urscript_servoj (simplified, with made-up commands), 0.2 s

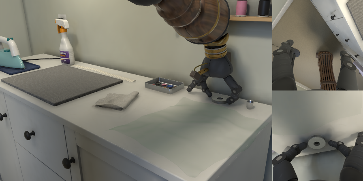R joints 36 39 30 27 -63 -66, 549 -699 9, 13 -18 -97, 84 55 2, 57, tips 0 -38 134, 23 103 129, 0 37 137, -23 102 129. L joints 49 0 57 0 -106 90, 698 236 175, 0 0 -100, 0 -100 0, 126, tips 0 76 145, 23 -74 147, 0 -74 147, -23 -74 147. Torso joints 843. Camera -187 -430 314, 94 -2 -34, -3 -100 -4
right: servoj([0.6297, 0.6786, 0.5185, 0.4708, -1.1001, -1.1449])
right: rq_move(140)
right: set_thumb([0.000, -0.038, 0.134])
right: set_index([0.023, 0.103, 0.129])
right: set_middle([0.000, 0.037, 0.137])
right: set_ring([-0.023, 0.102, 0.129])
left: servoj([0.8571, -0.0014, 0.9924, -0.0014, -1.8501, 1.5711])
left: rq_move(0)
left: set_thumb([0.000, 0.076, 0.145])
left: set_index([0.023, -0.074, 0.147])
left: set_middle([0.000, -0.074, 0.147])
left: set_ring([-0.023, -0.074, 0.147])
set_torso([0.843])

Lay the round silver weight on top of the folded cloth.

right: servoj([0.6397, 0.6771, 0.4952, 0.4754, -1.0859, -1.1557])
right: rq_move(139)
right: set_thumb([0.000, -0.039, 0.136])
right: set_index([0.023, 0.104, 0.129])
left: servoj([0.8605, -0.0027, 0.9870, -0.0033, -1.8484, 1.5716])
